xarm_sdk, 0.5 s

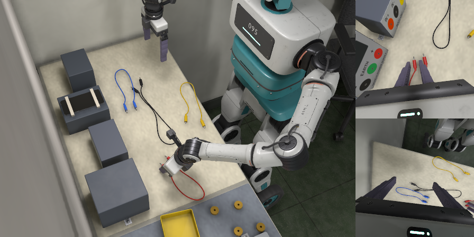R 354 -308 176, 0 0 -100, 0 100 0, 128. L 534 110 20, 15 -41 -90, -94 -35 0, 30. Base. Camera 887 764 1354, -30 -50 -81, -87 50 2
right.set_servo_cartesian([354.1, -308.3, 175.8, -180.0, 0.0, -180.0])
right.set_gripper_position(850)
left.set_servo_cartesian([533.5, 110.1, 20.0, 179.7, -25.9, -69.4])
left.set_gripper_position(197)
base.move(0.0, 0.0, 0.0)

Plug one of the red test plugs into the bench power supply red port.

right.set_servo_cartesian([354.4, -308.5, 175.6, -180.0, 0.0, -180.0])
left.set_servo_cartesian([533.7, 110.3, 16.0, 179.9, -25.9, -69.4])
left.set_gripper_position(0)
base.move(-0.1, 0.0, 0.0)
